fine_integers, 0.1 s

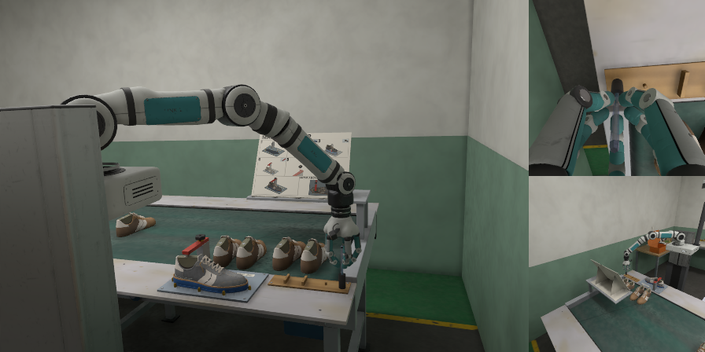R 565 -466 92, 0 -1 -100, 86 51 0, 22, tips 0 -19 147, 18 -5 147, 11 16 147, -11 15 147, -18 -6 146. Base. Camera -626 -634 578, 93 32 -17, 32 -95 -5
56462,-46587,9198,15560,27225,-90,2185,0,-1878,14660,1771,-538,14683,1105,1581,14671,-1099,1512,14664,-1771,-556,14628,0,0,0

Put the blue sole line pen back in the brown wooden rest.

56525,-46566,10541,15560,27224,-88,2541,0,-2178,14660,2071,-638,14683,1305,1781,14671,-1299,1812,14664,-2071,-656,14628,-8,15,0
